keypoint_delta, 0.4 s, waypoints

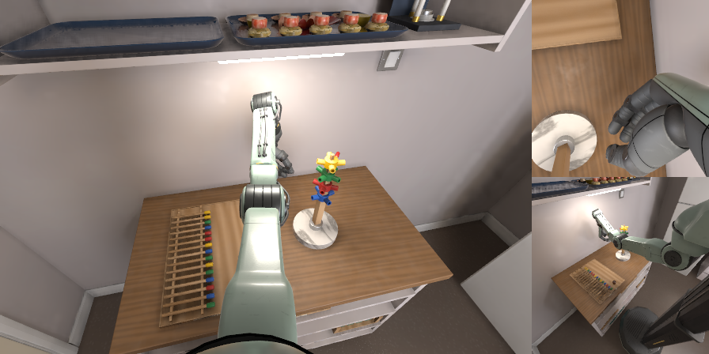R 79 576 649, 67 67 -33, -47 72 50, 13, tips 20 40 148, 31 72 150, 8 72 150, -13 48 79. Base. Head -11 43. Camera 821, 0 68 73, 100 0 0

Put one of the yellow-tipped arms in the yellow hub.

R385541501457538494463523500t500500501i500500500m500501501r500500501
